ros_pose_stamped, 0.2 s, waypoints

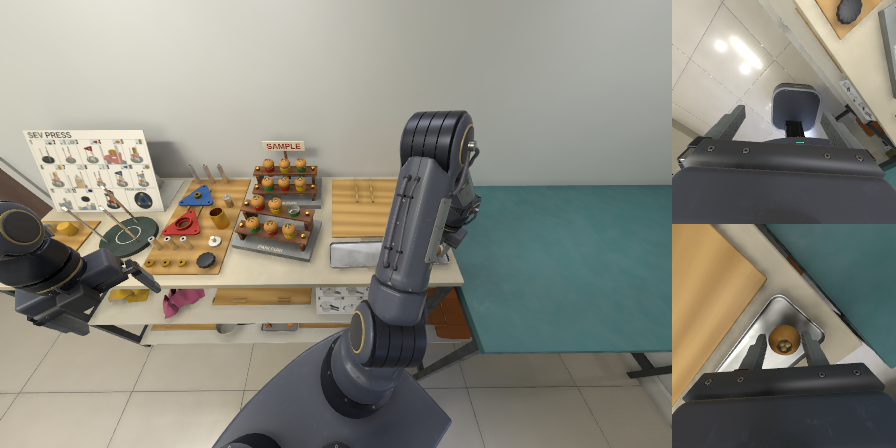R 147 -594 26, 0 1 -100, -99 -12 0, 50. L 420 147 250, 0 0 -100, 0 -100 0, 110. Base. Head -41 50. Camera 30 -52 687, 48 -42 -77, -66 -75 0
right_pose: {position: {x: 0.1468, y: -0.5940, z: 0.0262}, orientation: {x: -0.747, y: 0.665, z: 0.002, w: 0.002}}
right_gripper: {position: 0.0499}
left_pose: {position: {x: 0.4200, y: 0.1475, z: 0.2496}, orientation: {x: -1.000, y: 0.000, z: 0.001, w: 0.001}}
left_gripper: {position: 0.1100}
base: {forward: 0.0000, left: 0.0000, turn_left: 0.000}
head: {pan: -0.716, tilt: 0.874}

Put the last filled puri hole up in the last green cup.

right_pose: {position: {x: 0.1469, y: -0.5941, z: 0.0263}, orientation: {x: -0.747, y: 0.665, z: 0.002, w: 0.002}}
right_gripper: {position: 0.0469}
left_pose: {position: {x: 0.4201, y: 0.1476, z: 0.2496}, orientation: {x: -1.000, y: 0.000, z: 0.001, w: 0.000}}
